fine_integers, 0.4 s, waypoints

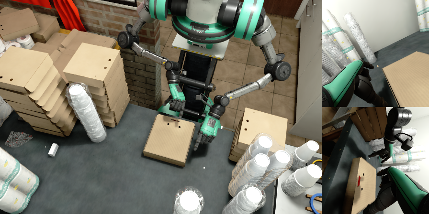R 395 -21 126, 59 -21 -78, 47 88 12, 72, tips 15 -12 123, 15 106 124, 6 44 74, -10 40 66, -21 39 60. L 499 143 99, 39 -23 -89, -92 -6 -39, 72, tips 15 12 123, 15 -106 124, 7 -43 74, -10 -40 66, -21 -39 59. Base. Camera 1053 185 1192, -51 -21 -83, -35 94 -2
39474,-2072,12608,6449,23793,-650,7178,1494,-1225,12277,1515,10552,12372,623,4355,7419,-984,4010,6625,-2116,3897,5966,49910,14339,9870,-21027,20665,-6859,7193,1502,1238,12287,1507,-10568,12357,650,-4341,7418,-997,-4028,6570,-2104,-3898,5926,0,0,0

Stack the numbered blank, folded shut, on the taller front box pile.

46233,-2770,14142,11339,24189,2553,7166,1499,-1200,12267,1513,10559,12402,622,4354,7410,-1005,4015,6502,-2072,3900,5953,49859,14381,9856,-21078,20711,-6865,7132,1505,1230,12290,1529,-10506,12344,651,-4342,7428,-1005,-4046,6477,-2126,-3887,5864,-1,-5,-3
